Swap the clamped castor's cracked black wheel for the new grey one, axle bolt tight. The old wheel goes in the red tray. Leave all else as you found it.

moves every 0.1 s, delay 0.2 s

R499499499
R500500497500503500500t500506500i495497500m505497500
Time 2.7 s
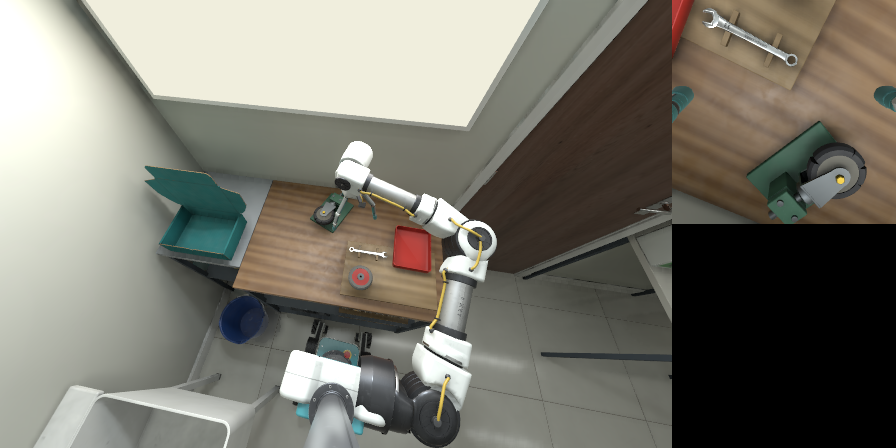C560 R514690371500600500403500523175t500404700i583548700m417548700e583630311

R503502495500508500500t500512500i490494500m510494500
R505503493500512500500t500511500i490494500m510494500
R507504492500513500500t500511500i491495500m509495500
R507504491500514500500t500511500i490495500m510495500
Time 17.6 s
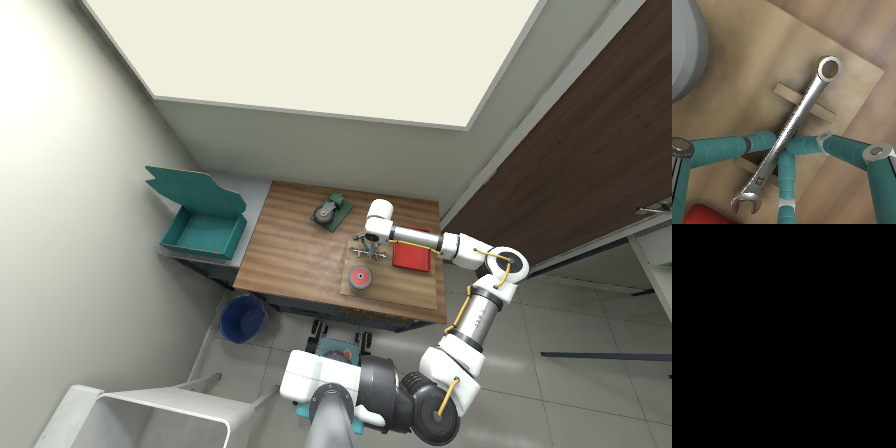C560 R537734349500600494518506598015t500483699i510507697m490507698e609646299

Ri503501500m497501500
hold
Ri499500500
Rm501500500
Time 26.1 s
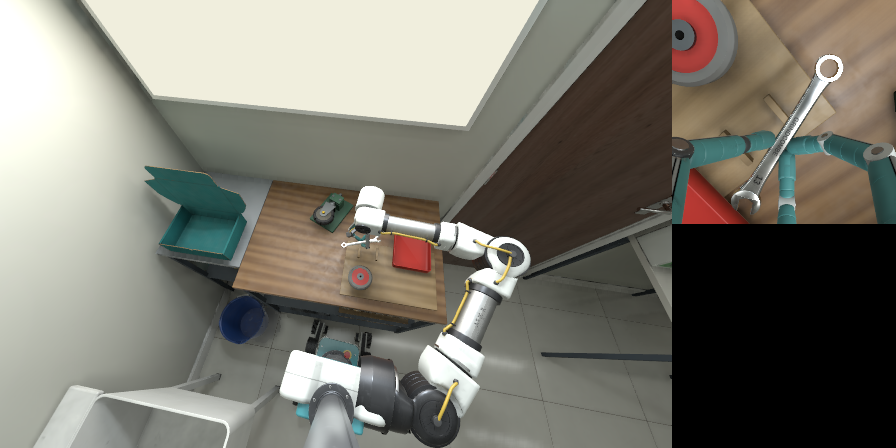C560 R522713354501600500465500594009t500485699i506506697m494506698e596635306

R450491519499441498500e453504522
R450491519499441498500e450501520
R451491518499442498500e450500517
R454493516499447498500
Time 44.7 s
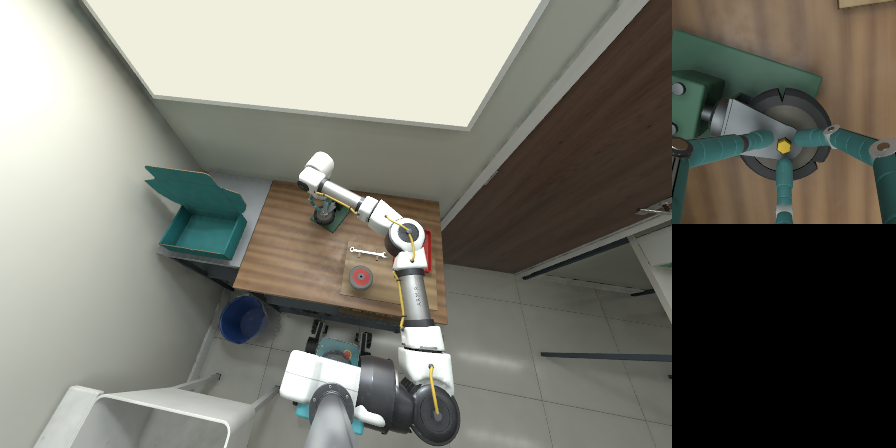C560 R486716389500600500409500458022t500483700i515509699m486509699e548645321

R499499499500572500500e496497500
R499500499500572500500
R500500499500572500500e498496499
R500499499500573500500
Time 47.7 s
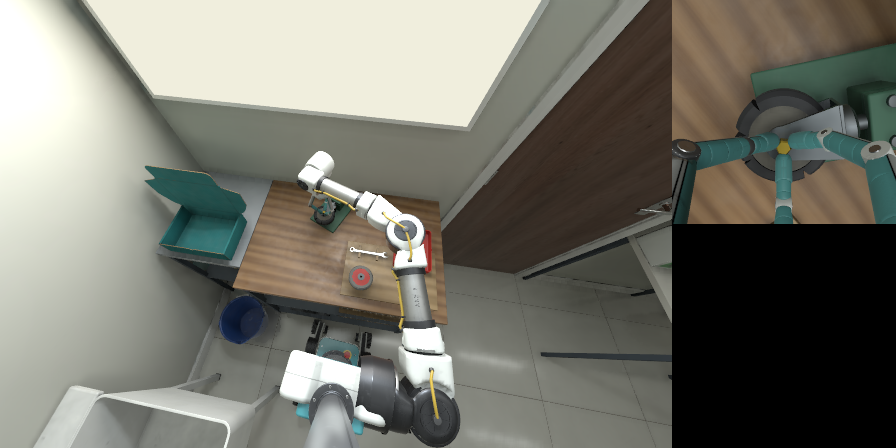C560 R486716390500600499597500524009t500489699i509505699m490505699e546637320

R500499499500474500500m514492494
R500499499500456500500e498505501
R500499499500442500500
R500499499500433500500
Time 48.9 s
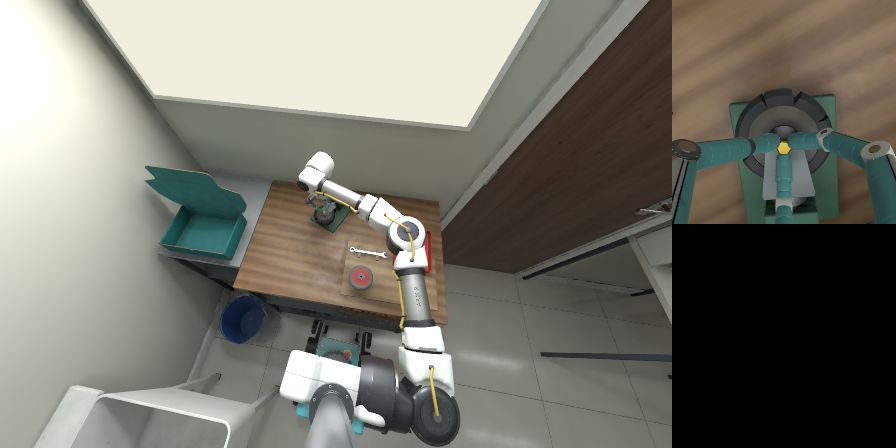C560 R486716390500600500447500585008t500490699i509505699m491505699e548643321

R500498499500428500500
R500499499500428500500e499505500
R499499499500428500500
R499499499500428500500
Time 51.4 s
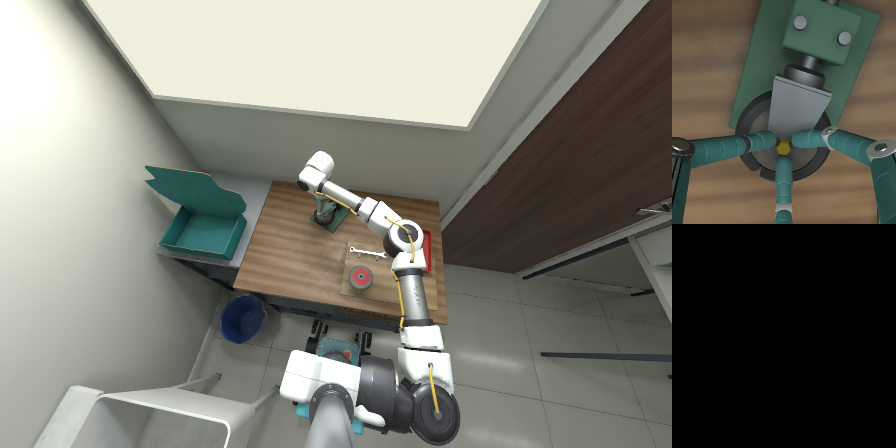C560 R486716390500600500568500427020t500484699i514508699m486508700e548648321

R499499499500512500500
R499498499500526500500
R499499499500543500500
R499499499500556500500e497497500
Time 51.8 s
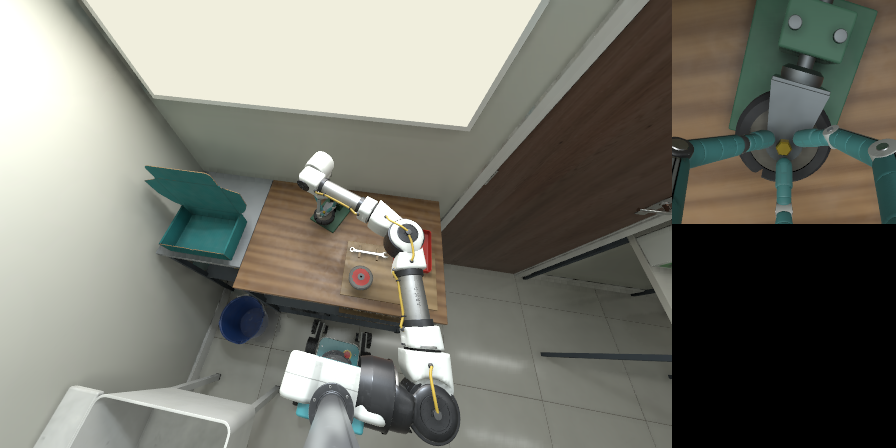C560 R486716390500600500559500419020t500484699i514508700m485508700e548647321

R500500499500564500500
R499499499500567500500
R499499498500568500500
R499499498500569500500e497499501
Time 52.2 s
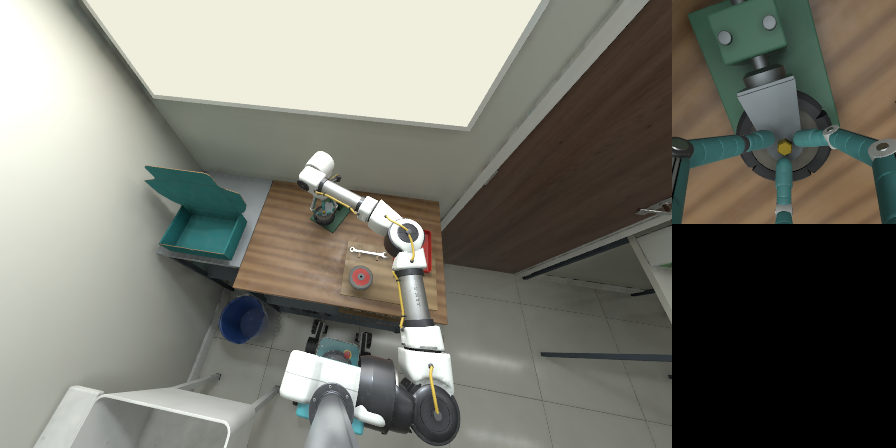C560 R486716390500600500494500400021t500484699i514508700m485508700e548646321

R500499499500569500500
R500499499500569500500e498497500
R500499499500569500500
R499499499500569500500e496496500
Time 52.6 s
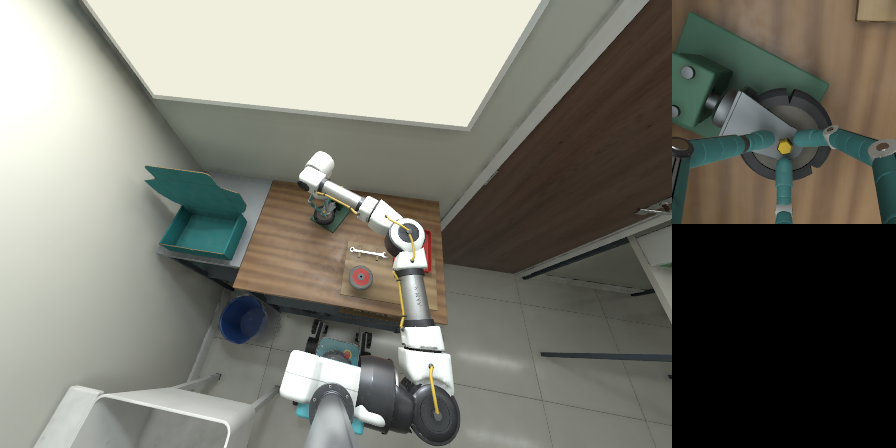C560 R486716390500600500424500435021t500484699i514508700m485508700e548645321

R499499499500569500500
R498499499500568500500
R499499499500568500500e496497500
R499500499500569500500
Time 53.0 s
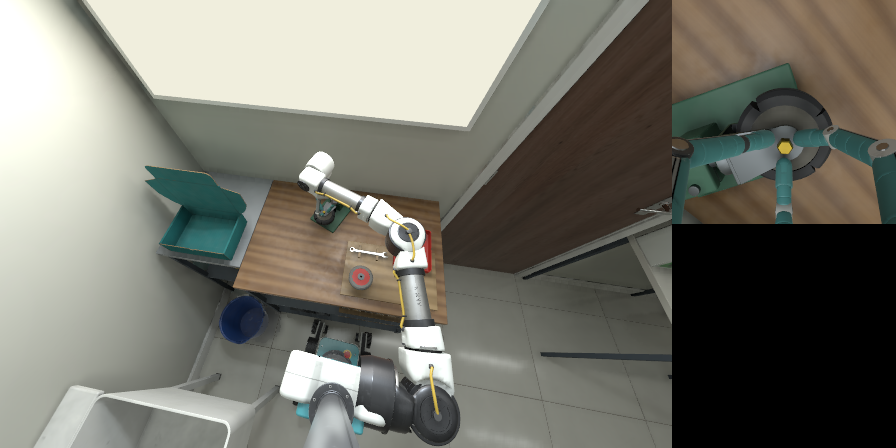C560 R486716390500600500402500519021t500484699i514508700m485508700e548644321

R499499499500569500500e497495499
R499499498500569500500
R499499499500569500500
R499499499500567500500e496496499
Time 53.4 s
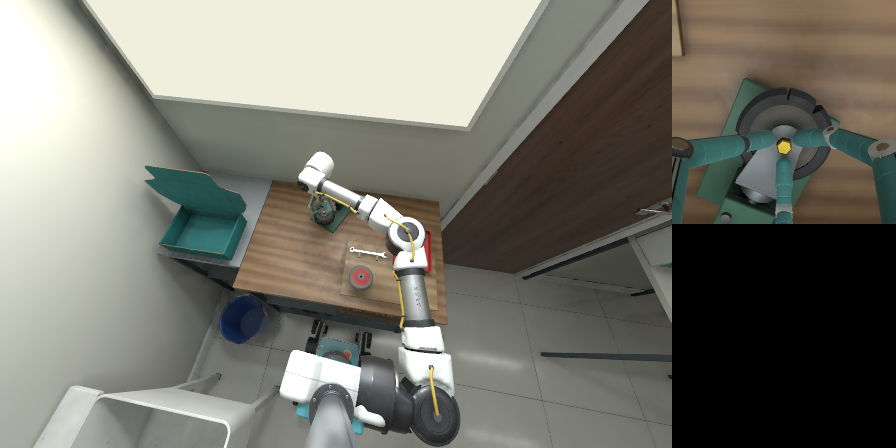C560 R486716390500600500437500578021t500484699i514508700m485508700e548642320

R499499499500560500500
R499499499500551500500
R499499499500539500500
R499500499500528500500
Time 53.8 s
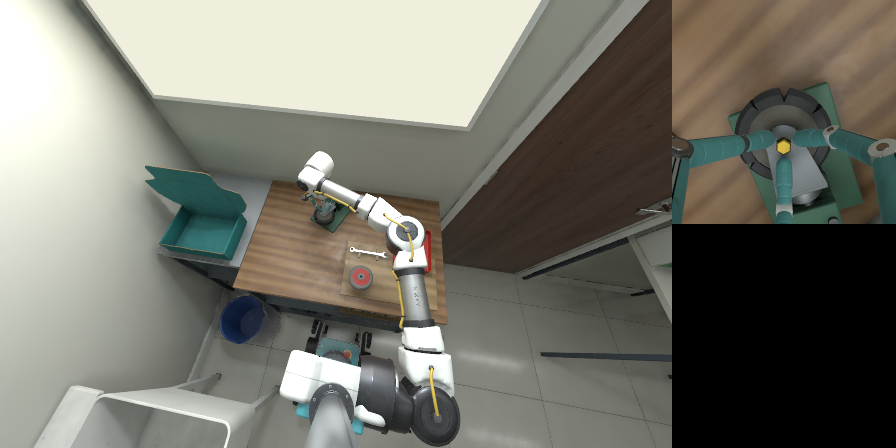C560 R486716390500600500504500600020t500484699i514508700m486508700e547641320

R499499498500516500500
R499499498
hold
hold
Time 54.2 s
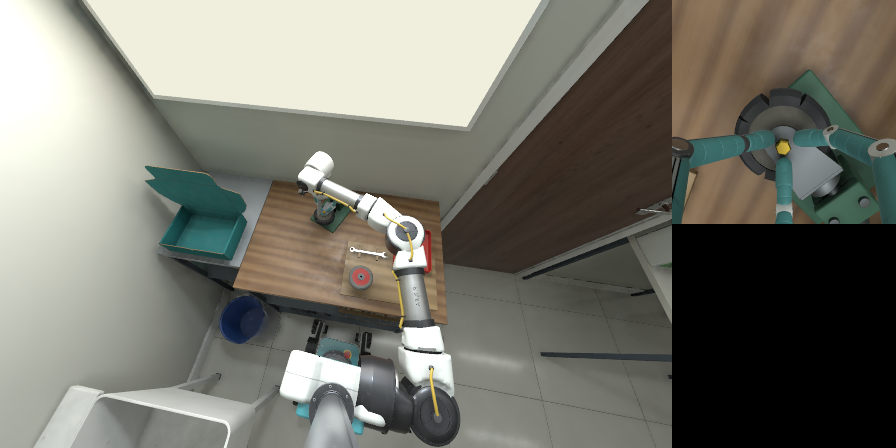C560 R486716390500600500528500596020t500484699i514508700m486508700e547641320

hold
Rt500505500i496497500m505497500
hold
Rt500505500i496498500m505497500
Rt500501500i495498500m505497500
Ri499500500m501499500
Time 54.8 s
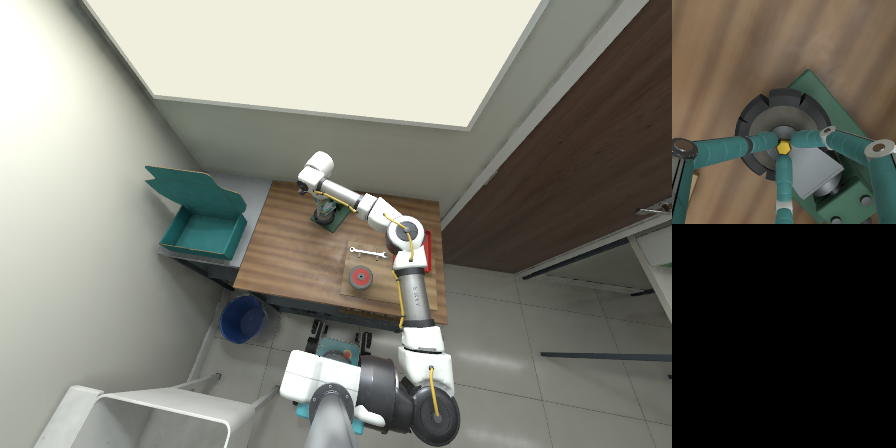C560 R486716390500600500529500596011t500488700i511506700m490506700e547641320

Rt500505498i494497497m506496497
Rt500510497i489494495m511494495
Rt500512496i486492494m515492494
R499499499500494500500m514492494e498499499
R500499499500482500500i487491495
R499499499500466500500
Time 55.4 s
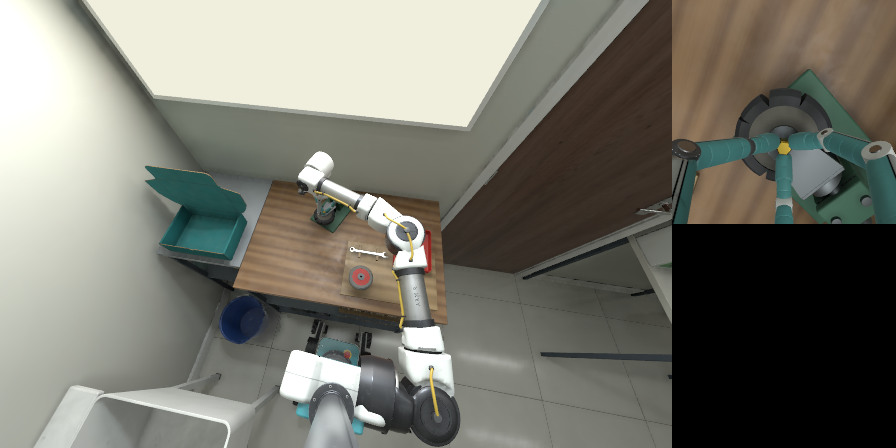C560 R486716390500600500527500596008t500489699i509506699m491505700e547641320

R499499499500450500500e499504500
R499499499500439500500
R499499499500434500500
R500499499500432500500e500505500
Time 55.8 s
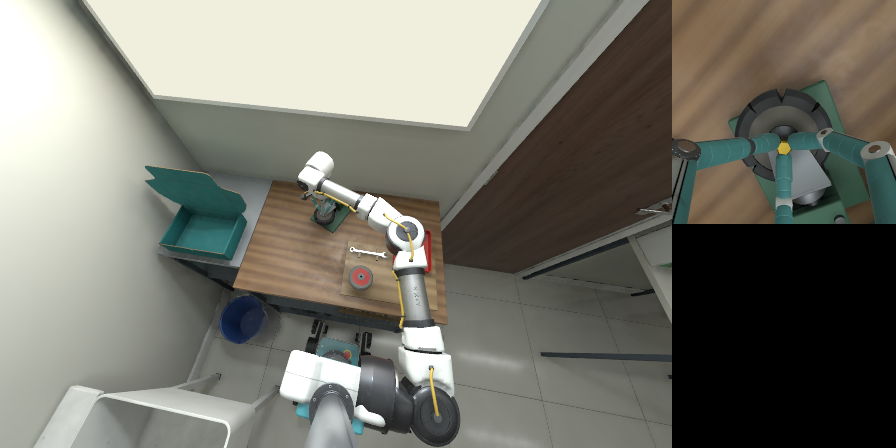C560 R486716390500600500478500598008t500489699i509505699m491505699e547641320

R500499499500431500500
R500499499500431500500
R499499499500431500500
R499499499500431500500e498505500
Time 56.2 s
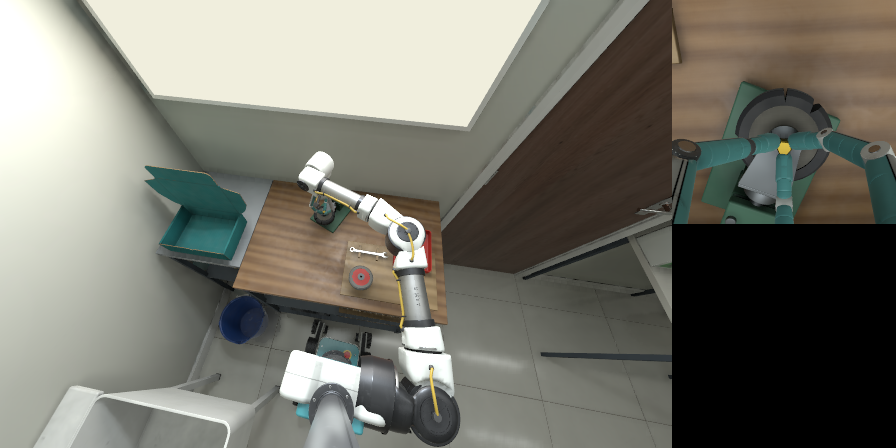C560 R486716390500600500415500552008t500489699i509505699m491505699e548643321

R499499499500431500500
R499499499501430500500
R500499499500430500500e498503500
R500499499500431500500
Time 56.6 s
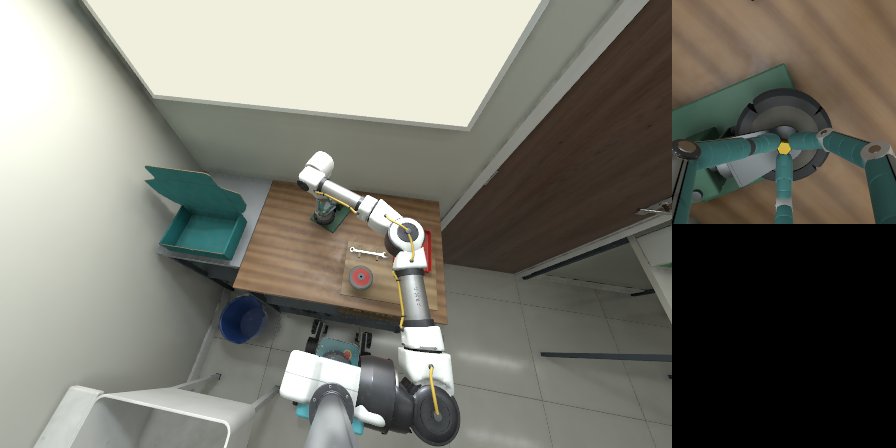C560 R486716390500600500403500475008t500489699i509505699m491505699e548645321

R500499499500431500500
R499499499500431500500e497504500
R500499499500431500500
R499499499501431500500
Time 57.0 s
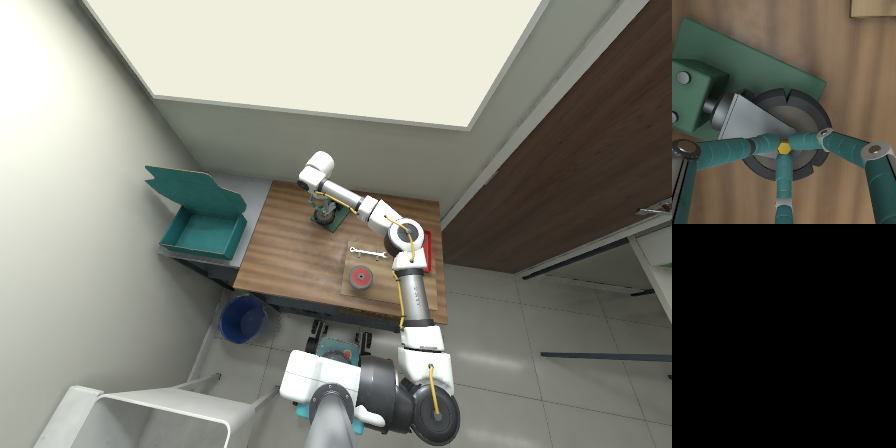C560 R486716390500600500451499413008t500490699i509505699m491505699e548646321

R499499499501431500500e499502500
R500499499500435500500i488490494m514492494
R500498499500443500500
R499499499500455500500
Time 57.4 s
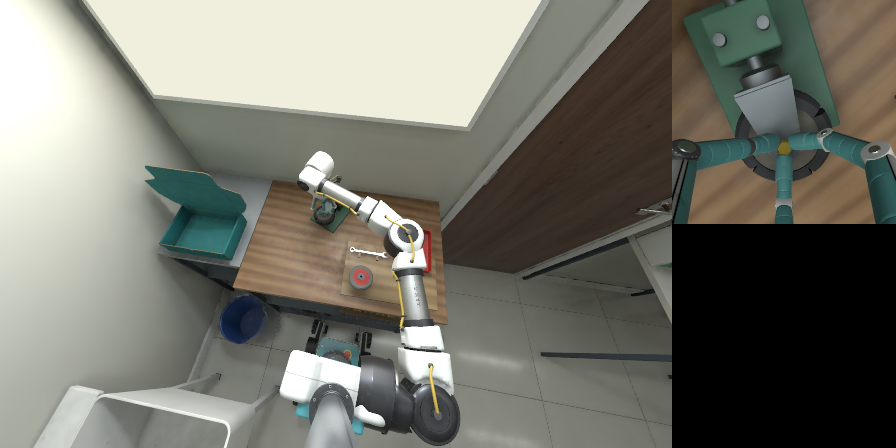C560 R486716390500600500528500404008t500490699i509505699m491505699e548647321

R500499499500467500500
R500499499500478500500t500505498i494495497m507496497
Rt500501500i500501500m500500501
Rt500499500i501501500m499501500
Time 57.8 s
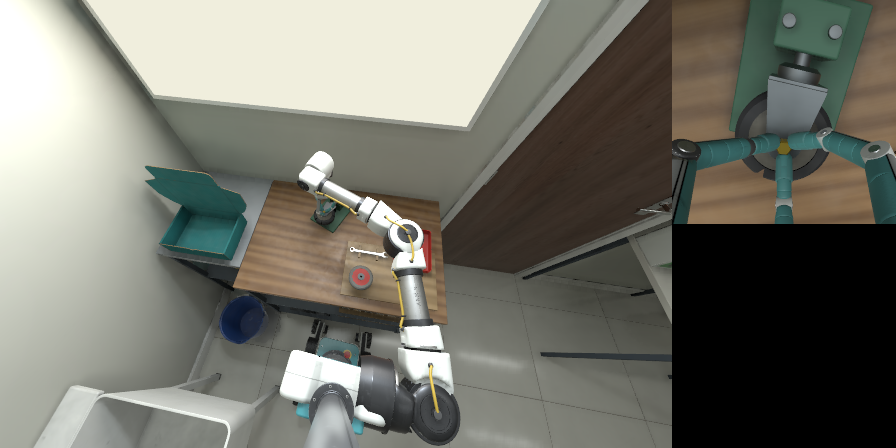C560 R486716390500600499567500426009t500489699i509505699m491505699e548648321

Rt500499500i501500500m499501500
R499499499t500498500i502500500m499501499
Rt500498500i503501500m498501500
Rt500496500i503502500m497502500
Rt500498500
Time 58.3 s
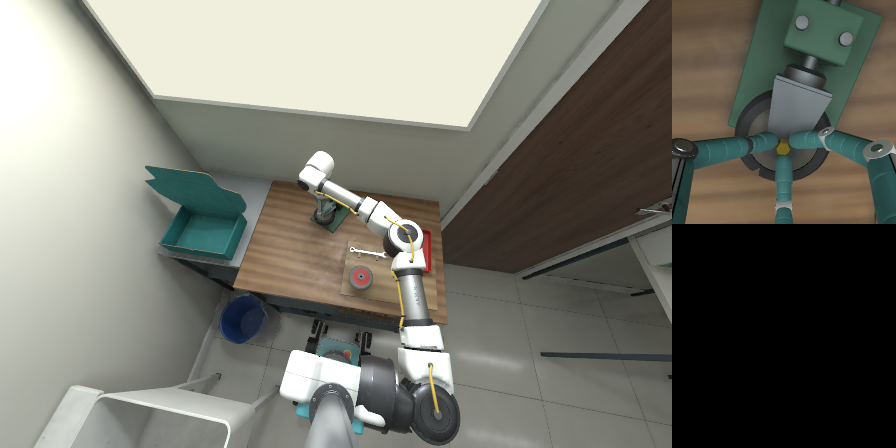C560 R486716390500600499570500428015t500486700i512506699m488507700e548648321

Rt500499500
Rt500499500i501501500
R499499499501506500500
R499499499501518500500e498497501
R500499499500534500500
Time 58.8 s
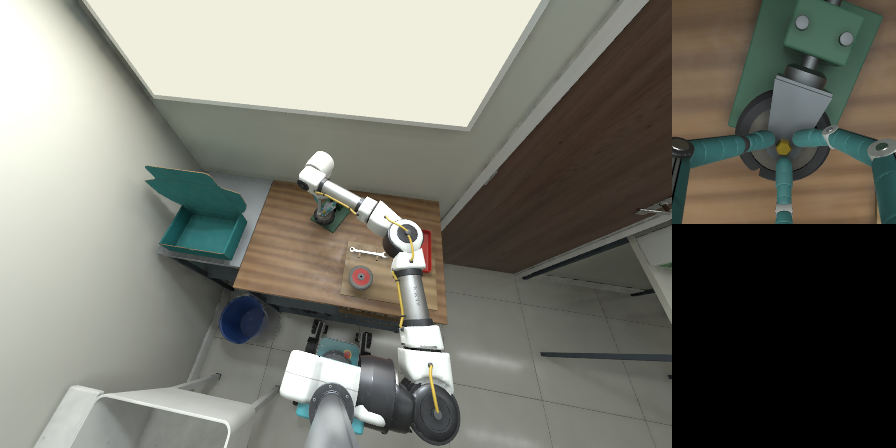C560 R486716390500600500569500427021t500483700i514508699m486508700e548648321

R500499499500550500500
R499499499500560500500e497498500
R499499499500566500500
R499499499500568500500
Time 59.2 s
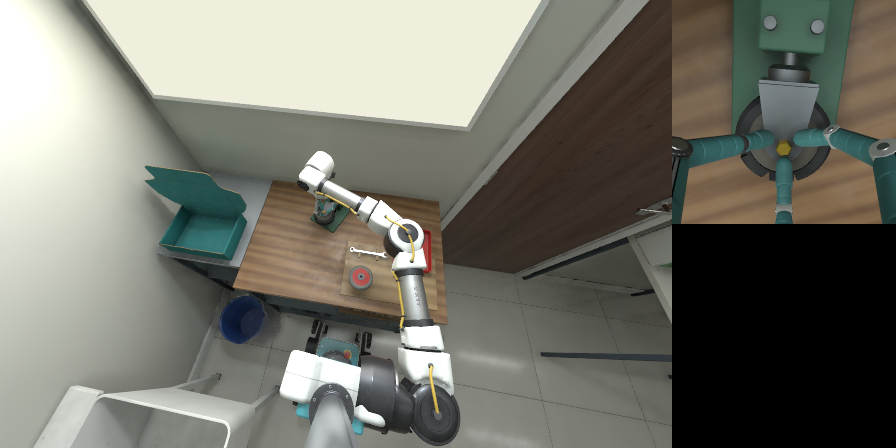C560 R486716390500600500534500406021t500483700i515508699m486508700e548647321

R499499498500569500500e498498500
R499500499500569500500
R499499499500569500500
R499499499500569500500e497497500
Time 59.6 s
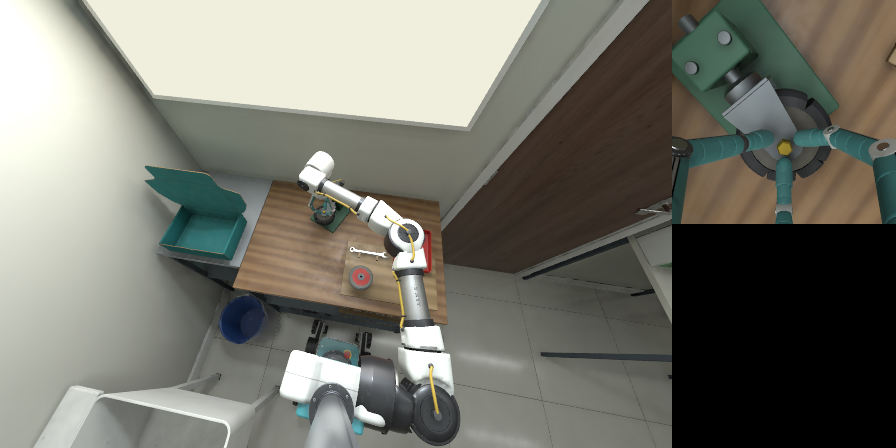C560 R486716390500600500458500409021t500483700i515508699m486508700e548646321

R499499499500568500500
R500499499500568500500
R499499498500569500500e497497500
R499499499500569500500
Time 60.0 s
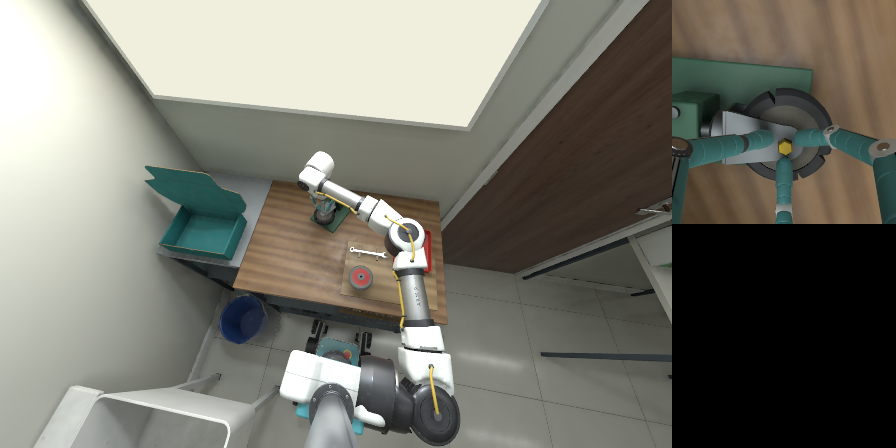C560 R486716390500600500406500467021t500483700i515508699m486508700e548645321

R499499499500569500500
R499499499500569500500e496498500
R499500499500569500500
R499499499500569500500e496494499
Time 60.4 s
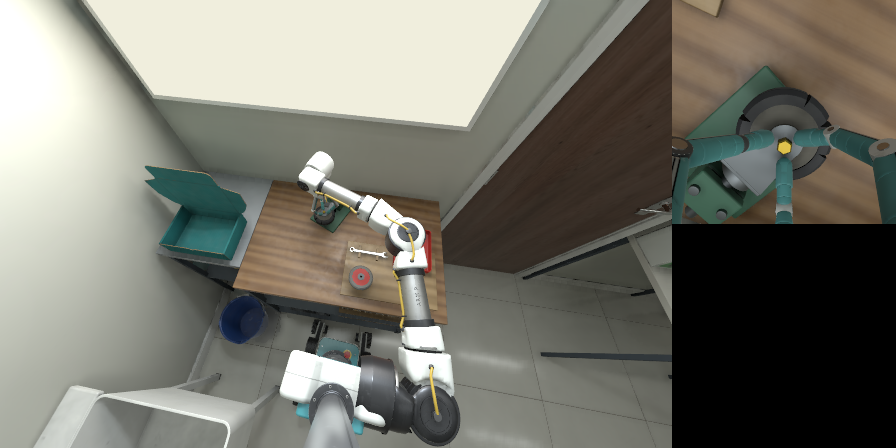C560 R486716390500600500411500545021t500483700i515508699m486508700e548644321

R499499498500568500500
R500499499500564500500
R499499499500556500500e497498499
R499499499500545500500
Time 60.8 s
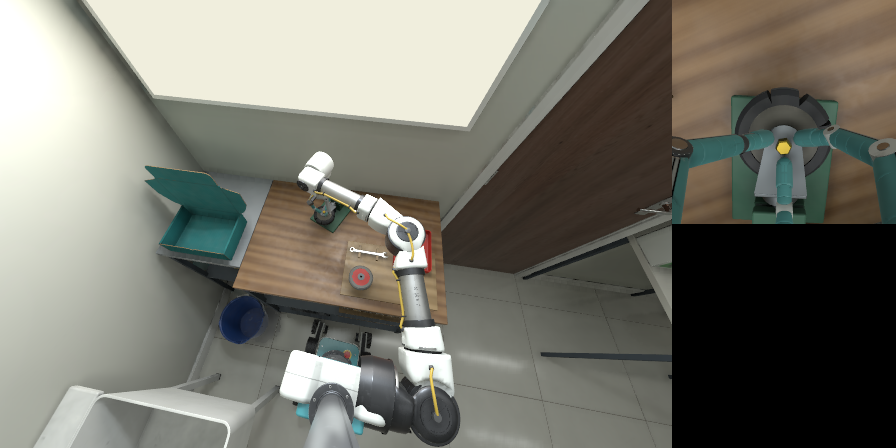C560 R486716390500600500470500595021t500483700i515508699m486509700e547642320

R499499499500533500500
R499499499500522500500
hold
hold
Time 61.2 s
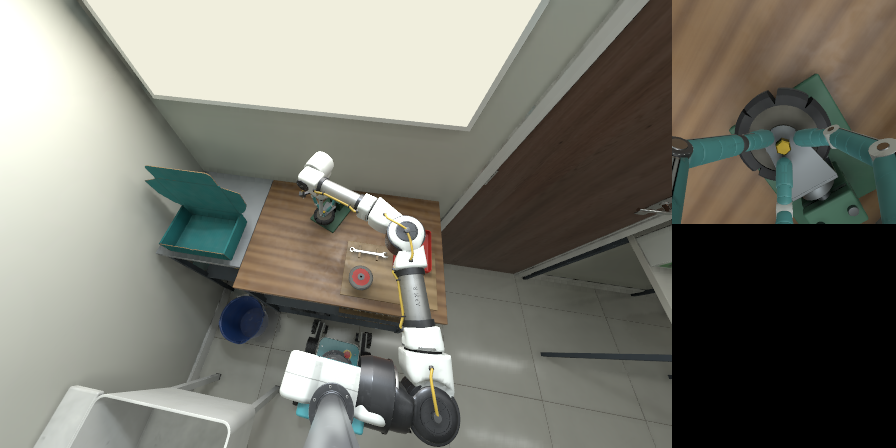C560 R486716390500600500520500598021t500483700i515508699m486509700e547641320

R499499498
hold
hold
Rt500503500i498499500m503498500
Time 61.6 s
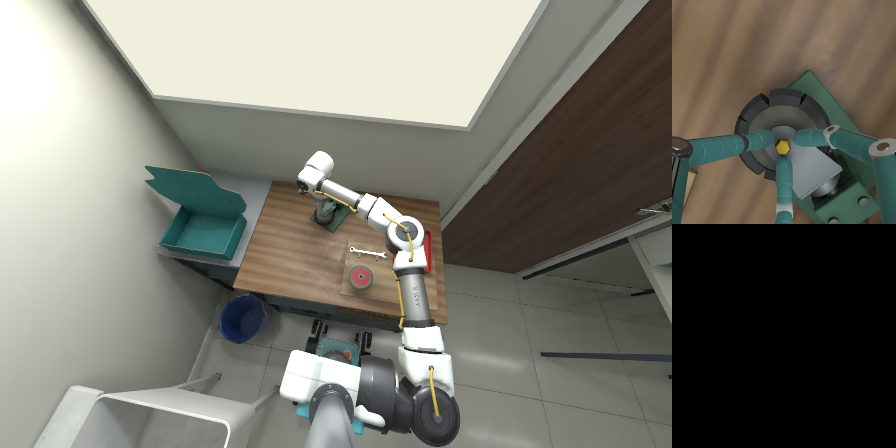C560 R486716390500600500527500596021t500483700i515508699m486509700e547641320

Rt500505500i496498500m505497500
Rt500505500i496498500m505497500
Rt500505500i496497500m505497500
Rt500501500i496497500m501499500
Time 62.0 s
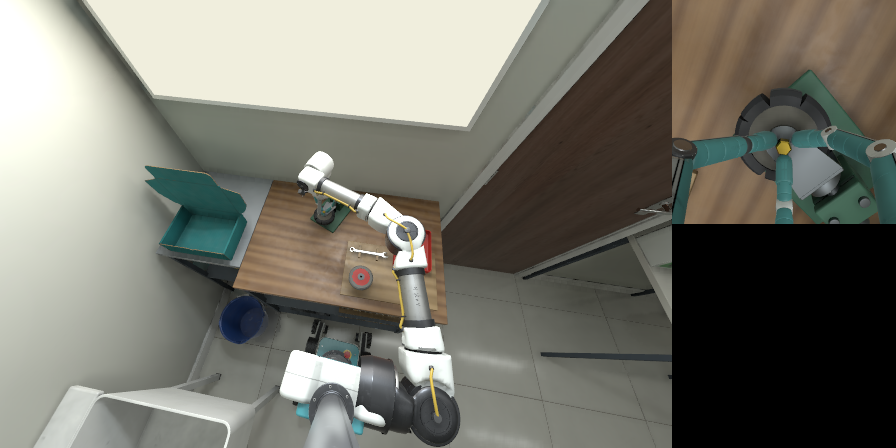C560 R486716390500600500527500596011t500488700i511506700m490506700e547641320

Rt500501500i499499500m502498499
Rt500506498i494497498m508495497
Rt500510496i489494495m513493494
R499500499500498500500t500511496i488493495m514492494
R499499499500488500500
R499499499500474500500i488493495e497500500
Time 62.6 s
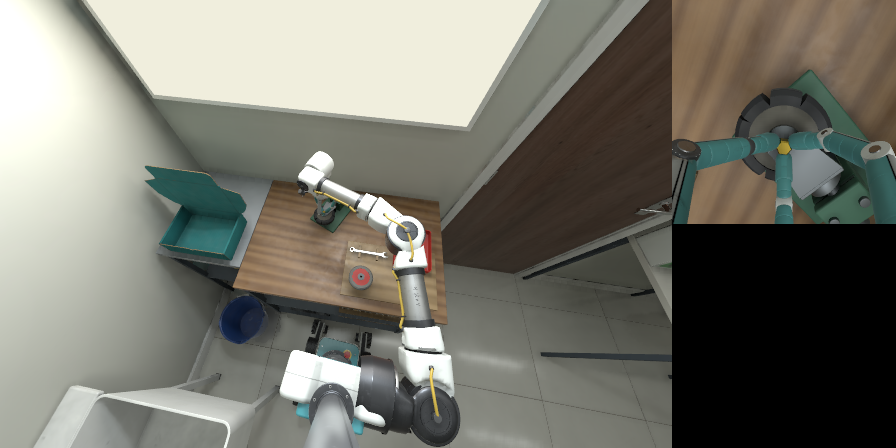C560 R486716390500600500526500597009t500489699i509506699m491505700e547641320

R499499499500456500500
R499499499500442500500t500510496m514492494
R499499499500434500500t500511496i488492494e500507500
R499498499500430500500i487492494m515492494
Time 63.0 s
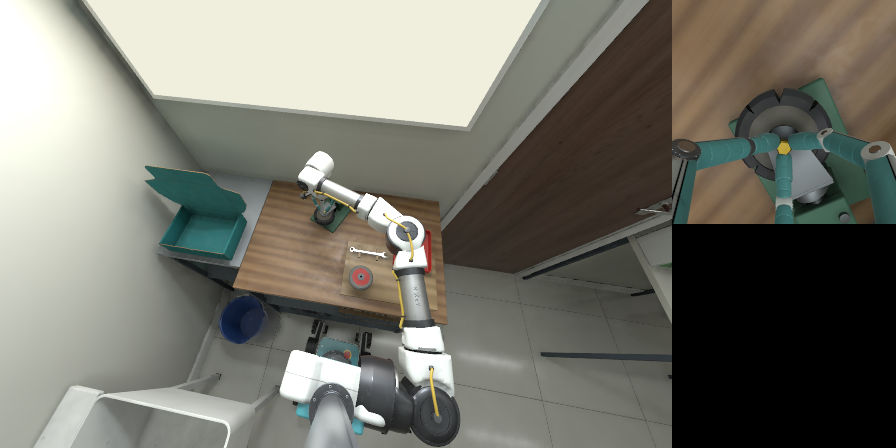C560 R486716390500600500484500599008t500489699i509506699m491505700e547642320

R499498499500429500500e499506500
R499498499500429500500
R499498499500429500500e498505500
R499498499500429500500
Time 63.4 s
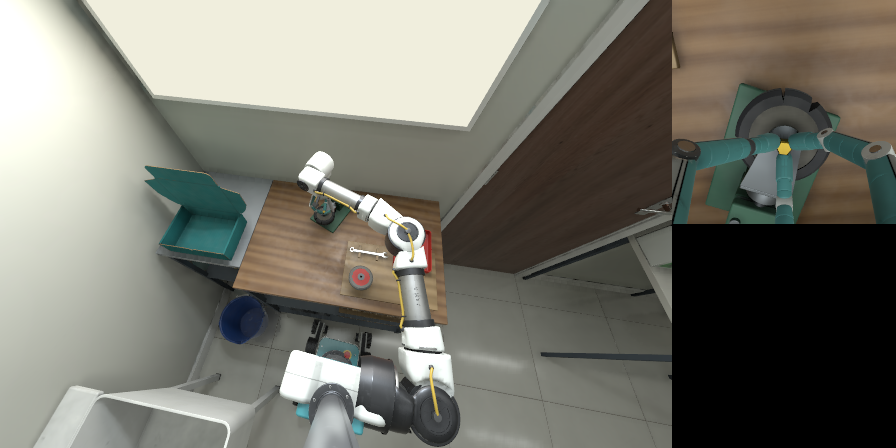C560 R486716390500600500417500556008t500489699i509506699m491505700e548644320

R499498499500429500500e499504499
R499498499500428500500
R500498499500428500500e499502499
R500498499500429500500
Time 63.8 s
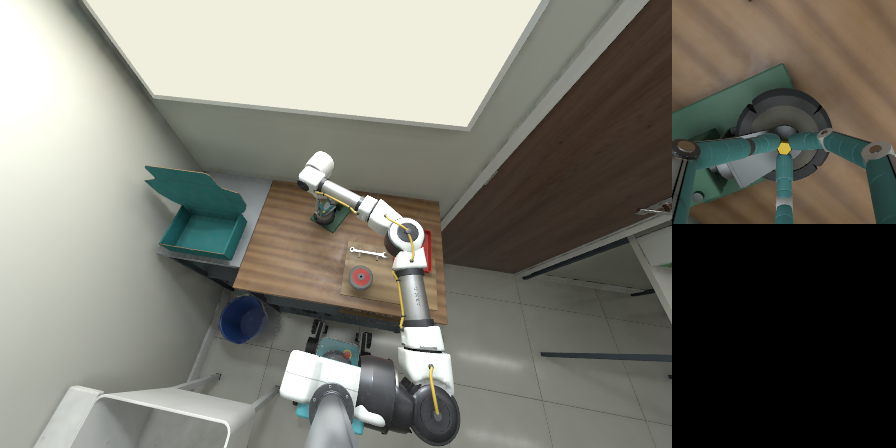C560 R486716390500600500403500476008t500490699i509506699m491505700e548645321

R500498499501429500500
R500498499501429500500e499503501
R500498499500429500500
R500498499500430500500
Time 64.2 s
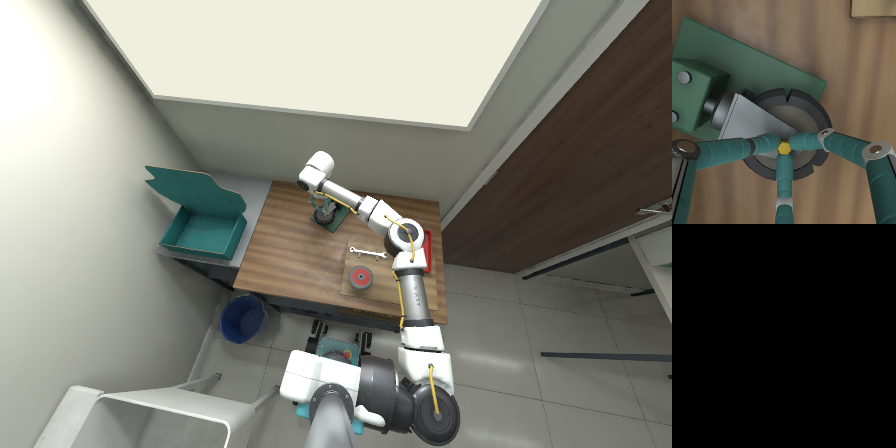C560 R486716390500600500461500408008t500490699i509506699m491506700e548646321

R499498499500437500500e496502500
R500498499501447500500
R499498499501460500500
R500499499500471500500
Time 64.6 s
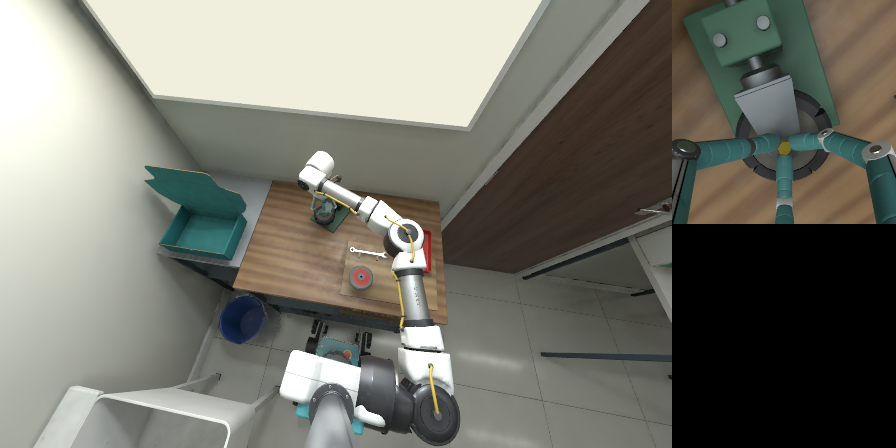C560 R486716390500600500524500403008t500490699i509506699m491506700e548646321

R500499499500483500500
hold
hold
Rt500510497i487491494m514490494
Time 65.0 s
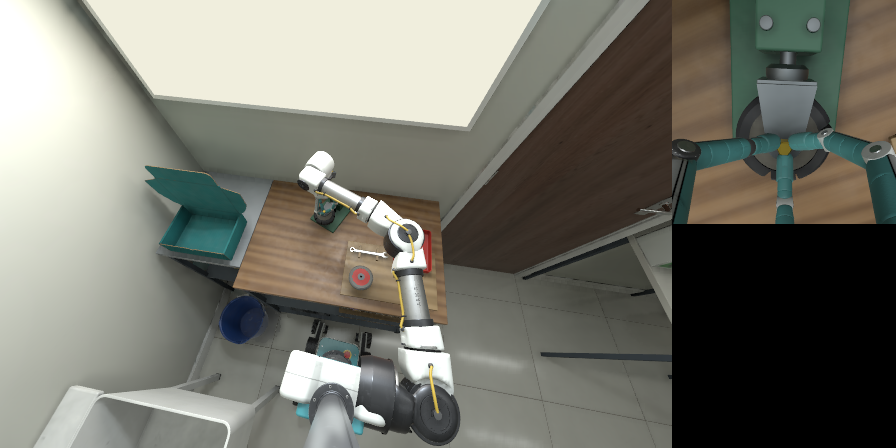C560 R486716390500600500548500412008t500490699i509506699m491506700e548647321

hold
hold
R499495499
R499490499
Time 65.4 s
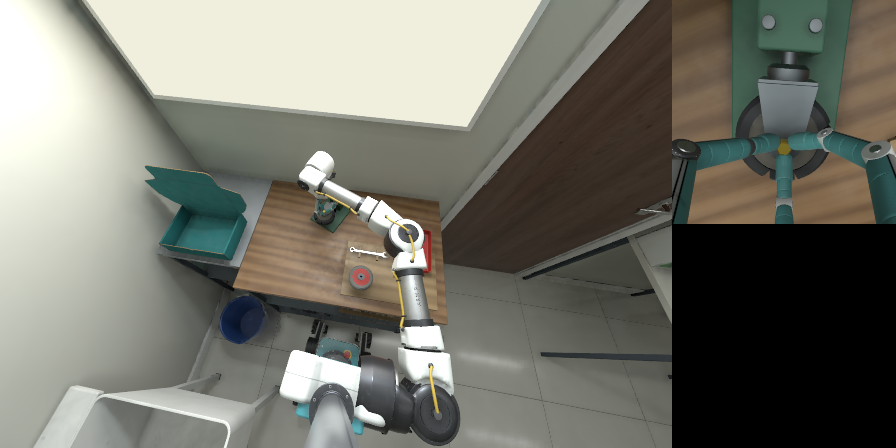C560 R486716390500600500549500413008t500489699i509505699m491505700e548647321

R499482499
R499476499
R499471499
R501468498e494482499
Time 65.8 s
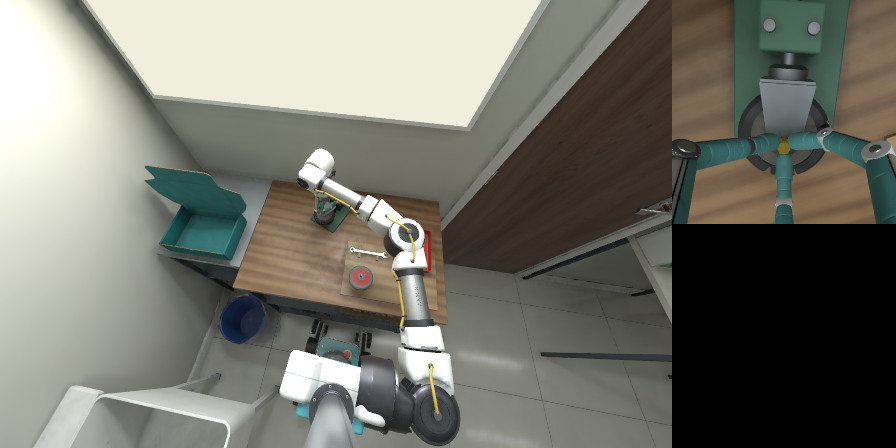C560 R486711390500600500549500413008t500489699i509505699m491505700e548645321

R508471492
R518477485500501500500i486493494
R530486476500502500500
R541493470500504500500
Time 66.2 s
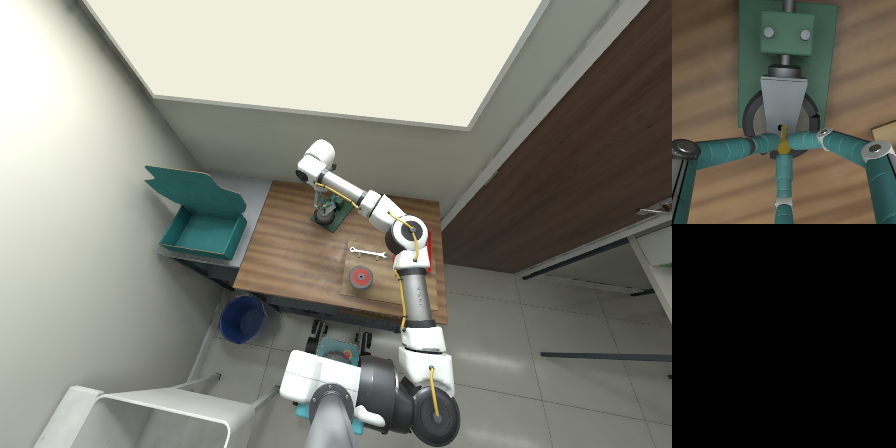C560 R489702388500600500548500413008t500489699i509505699m492505700e551639320

R546500466500504500500e564499490
R546506465499504500500
R538520470499503500500
R527533477
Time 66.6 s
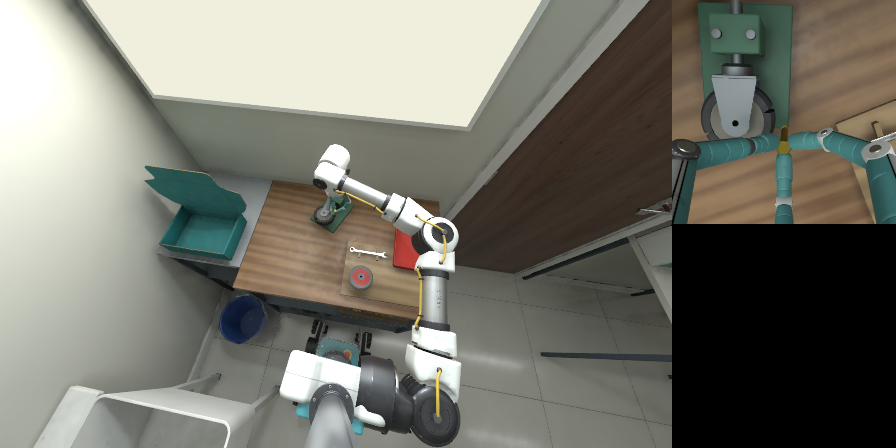C560 R503701378500600501545501411008t500489699i509505699m491505700e572639317

R515544487
R506547494
R500543497e503521501
R499536498
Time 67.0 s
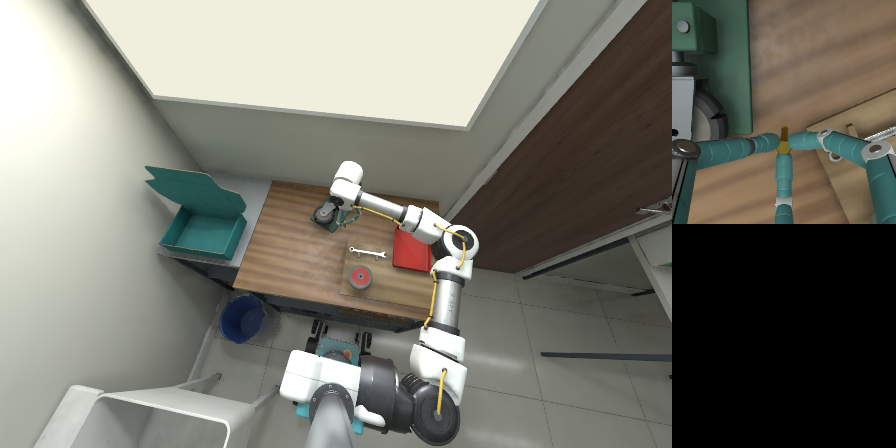C560 R510714372500600500543500410008t500489699i509505699m491505700e581646315

R499527499
R499520499
R499512500
hold
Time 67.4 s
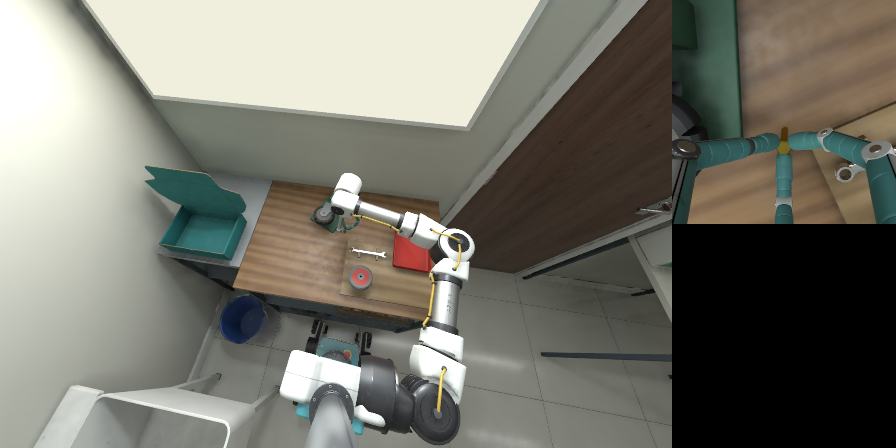C560 R510725372500600500543500410008t500489699i509505699m491505700e582651315

hold
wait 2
R499500499
R500501499500500501500
R500502499500500502500
